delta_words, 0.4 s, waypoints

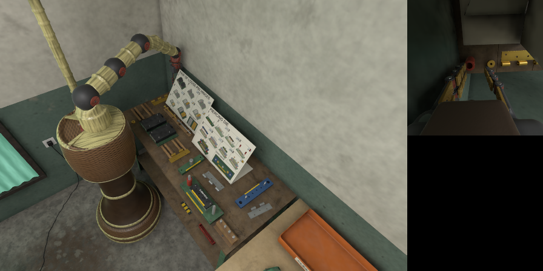R -184 1260 1639, -1 100 0, -80 0 -60, 48. Base. Camera 2173, 2 76 65, 100 -3 0

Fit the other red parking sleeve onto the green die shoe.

R down 1 near 2 B500500500
